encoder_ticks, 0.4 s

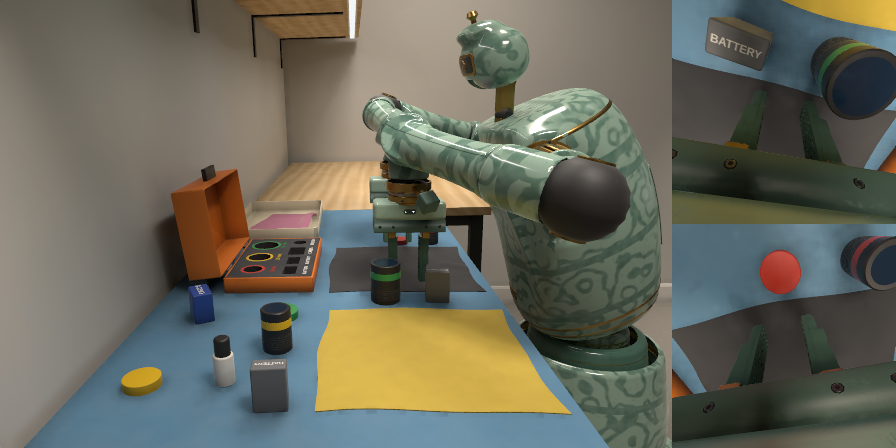R joints 135 -6 -94 98 -101 98 -21, 431 105 811, 0 0 -100, -100 -5 0, 35. L joints 142 81 -101 138 -118 121 -71, 419 324 808, 1 2 -100, 100 6 1, 34. Torso joints 71. Base. Camera 452 1104 1087, 10 -96 -24, -99 -10 -3
3590,1984,983,3162,900,3167,1806,35,3665,2973,897,3624,704,3426,1246,34,71,0,0,2048

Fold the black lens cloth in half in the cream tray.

3579,1983,976,3169,892,3156,1816,35,3652,2975,892,3628,699,3409,1256,34,71,0,0,2048
